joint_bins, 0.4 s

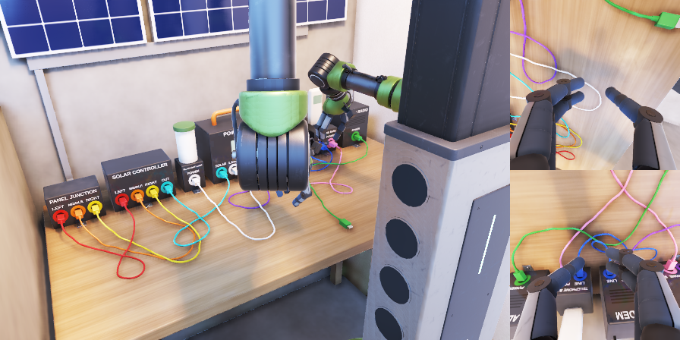R joints -12 -4 100 -38 -94 -81, 464 -206 110, 15 5 -99, -5 100 4, 30, tips 0 -24 146, 12 23 147, -12 23 147. L joints -33 -23 115 21 -111 45, 255 82 92, 22 0 -98, -96 -15 -22, 30, tips 0 24 146, 12 -23 147, -12 -23 147. Torso joints 750. Base. Camera -450 539 584, 80 -41 -45, -48 -88 -4

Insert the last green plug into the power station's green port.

175 110 152 129 151 92 61 128 128 128 128 128 128 128 128 128 105 134 115 172 184 252 61 128 128 128 128 128 128 128 128 128 128 128 128 128
